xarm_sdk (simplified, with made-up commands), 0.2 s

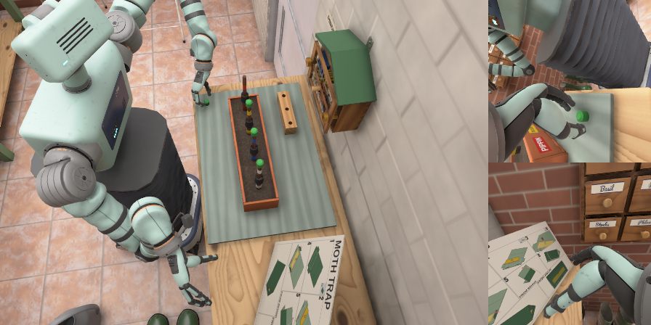R 429 -411 1044, 75 -2 -66, -4 -100 -2, 81, tips 13 -10 103, 18 89 104, 3 90 105. L 294 244 844, 27 -7 -96, 40 92 5, 36, tips 13 -15 105, 20 -63 106, 6 -63 105. Base. Camera 531 -505 1857, -6 44 -90, 99 10 -2
right.set_servo_cartesian([429.3, -411.5, 1044.5, -178.1, -48.4, -3.7])
right.set_gripper_position(850)
right.move_thumb(12.6, -10.3, 103.3)
right.move_index(17.8, 89.0, 104.3)
right.move_middle(3.4, 89.6, 105.3)
left.set_servo_cartesian([294.0, 243.8, 844.4, 177.3, 15.9, 155.8])
left.set_gripper_position(375)
left.move_thumb(12.8, -15.1, 104.6)
left.move_index(19.7, -63.3, 105.5)
left.move_middle(5.6, -63.2, 105.2)
base.move(0.0, 0.0, 0.0)

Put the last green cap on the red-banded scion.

right.set_servo_cartesian([429.4, -411.4, 1044.4, -178.0, -48.4, -3.8])
left.set_servo_cartesian([293.2, 243.3, 835.5, 177.3, 15.9, 155.8])
left.set_gripper_position(306)
left.move_thumb(12.7, -18.9, 104.6)
left.move_index(19.7, -60.6, 105.5)
left.move_middle(5.6, -61.5, 105.2)
base.move(0.0, -0.2, 0.0)
